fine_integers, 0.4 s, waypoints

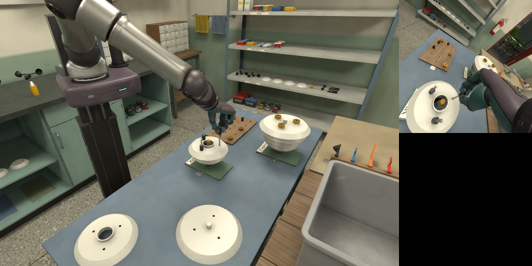R 489 305 174, -1 5 -100, -9 99 5, 5, tips 15 36 124, 23 55 125, 6 55 125, -10 42 56, -22 42 51. Base. Camera 1017 -152 577, -70 49 -51, 59 81 -3
48880,30534,17382,1486,-31302,-798,455,1503,3583,12387,2342,5540,12507,595,5536,12503,-997,4235,5622,-2167,4157,5089,0,0,0

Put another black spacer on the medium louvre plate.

48907,30554,12938,1483,-31302,-795,0,1626,4578,12057,2302,4974,12309,545,5013,12276,-1043,4185,5673,-2101,4071,5155,-7,13,0
